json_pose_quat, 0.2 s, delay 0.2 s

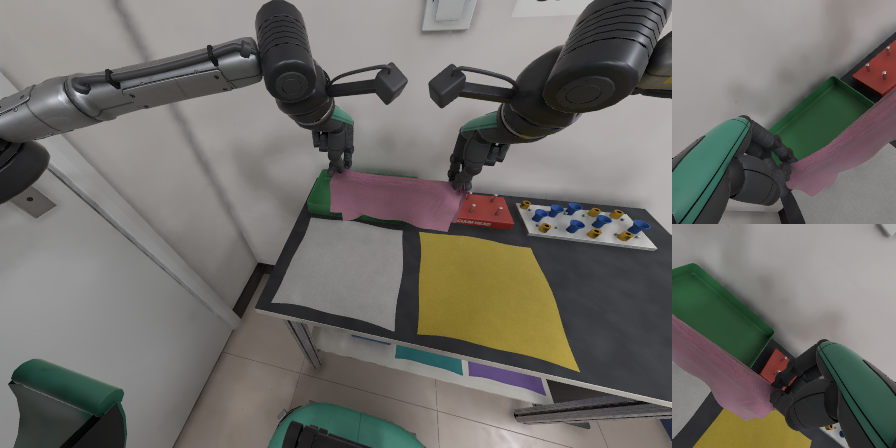R 525 -97 202, -1 -1 -100, 100 9 -1, 0, tips 20 44 122, 24 55 126, 5 38 121, -10 43 56, -22 42 51. L 524 114 203, 0 0 -100, -100 7 0, 0, tips 16 -51 118, 25 -55 126, 4 -30 114, -10 -43 56, -22 -42 51. Base. Head 14 35. Camera 174 22 443, 65 20 -73, 24 -97 -5
{"right": {"position": [0.525, -0.097, 0.202], "rotation": [0.001, -0.673, -0.740, 0.005], "gripper": 0.000, "thumb": [0.020, 0.044, 0.122], "index": [0.024, 0.055, 0.126], "middle": [0.005, 0.038, 0.121], "ring": [-0.010, 0.043, 0.056], "little": [-0.022, 0.042, 0.051]}, "left": {"position": [0.524, 0.114, 0.203], "rotation": [0.000, 0.682, -0.731, -0.003], "gripper": 0.000, "thumb": [0.016, -0.051, 0.118], "index": [0.025, -0.055, 0.126], "middle": [0.004, -0.030, 0.114], "ring": [-0.010, -0.043, 0.056], "little": [-0.022, -0.042, 0.051]}, "base": [0.000, 0.000, 0.000], "head": [0.248, 0.619]}

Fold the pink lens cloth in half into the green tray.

{"right": {"position": [0.553, -0.067, 0.204], "rotation": [0.000, -0.673, -0.740, 0.004], "thumb": [0.022, 0.079, 0.100], "index": [0.018, 0.029, 0.113], "middle": [0.003, 0.027, 0.112], "ring": [-0.011, 0.043, 0.056], "little": [-0.021, 0.041, 0.052]}, "left": {"position": [0.550, 0.144, 0.206], "rotation": [-0.001, 0.683, -0.731, -0.003], "thumb": [0.021, -0.075, 0.102], "index": [0.018, -0.029, 0.113], "middle": [0.003, -0.029, 0.113], "ring": [-0.011, -0.042, 0.056], "little": [-0.021, -0.041, 0.051]}}
